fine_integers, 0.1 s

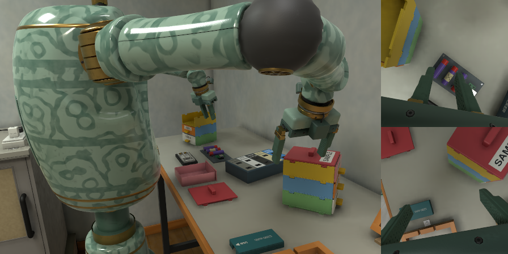R 441 -257 200, 3 35 -94, 100 -8 1, 110. L 462 389 163, 30 13 -95, 40 -92 0, 33. Base. Camera 10 -809 454, 28 93 -25, 95 -30 -6
44067,-25689,20045,-21106,-19533,-3906,11000,46168,38866,16272,-29694,-6243,-4978,3350,0,0,0

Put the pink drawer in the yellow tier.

44078,-25702,20034,-21106,-19531,-3909,11000,45476,36979,15645,-30301,-4055,-5068,3349,8,-2,0
